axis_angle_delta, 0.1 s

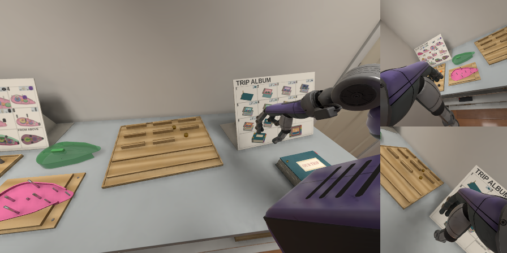R 334 -422 159, 1 2 -100, 100 -3 1, 41, tips 15 18 124, 24 72 126, 6 75 125, -10 40 66. L 290 380 362, 0 0 -100, -100 0 0, 96, tips 15 12 123, 21 -106 124, 4 -106 125, -13 -107 122. Base. Head -29 39. Camera 177 -42 450, 68 -38 -63, -49 -87 0

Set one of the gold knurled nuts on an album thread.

right position: 3.7 3.0 0.5; rotation: -0.04 -0.05 1.00 4.0; gripper: 3.5; thumb: 0.0 0.3 0.0; index: 0.0 -0.1 0.0; middle: 0.0 -0.4 0.0; ring: 0.0 0.0 0.0
left position: 0.0 0.0 0.0
base: 0.0 0.0 0.0
